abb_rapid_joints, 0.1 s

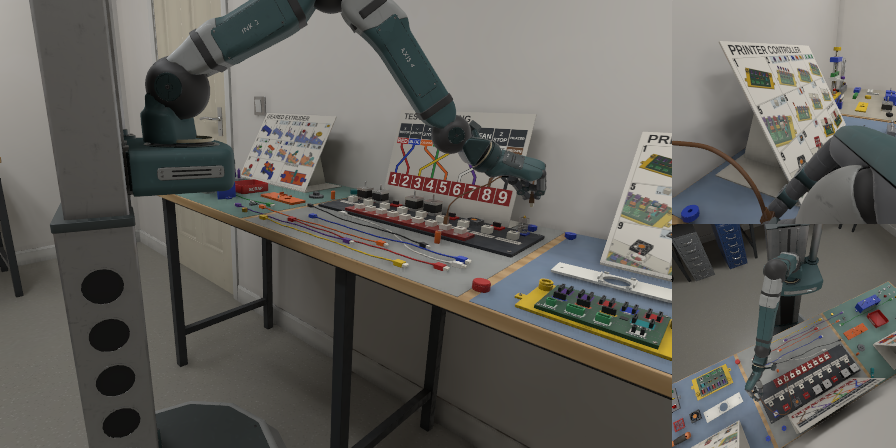R joints 27 50 93 -23 51, 726 -294 128, 66 19 -73, 42 -90 14, 0, tips 15 37 125, 16 57 126, 6 45 65. Torso joints 641. Base. Camera -56 -866 297, 45 85 -27, 88 -46 3
MoveAbsJ [26.6,50.3,92.5,-23.2,50.6], vmax, fine, tool0;
g_MoveTo 0.0;
Set_thumb [14.7,37.0,124.7];
Set_index [15.7,57.5,126.4];
Set_middle [6.5,44.5,65.0];
Set_torso [641.4];
Set_base [0.0,0.0,0.0];

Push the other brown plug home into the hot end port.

MoveAbsJ [25.0,53.0,93.2,-27.5,59.5], vmax, fine, tool0;
g_MoveTo 0.1;
Set_thumb [15.7,44.8,122.2];
Set_index [16.8,49.3,123.7];
Set_middle [6.5,44.1,65.0];
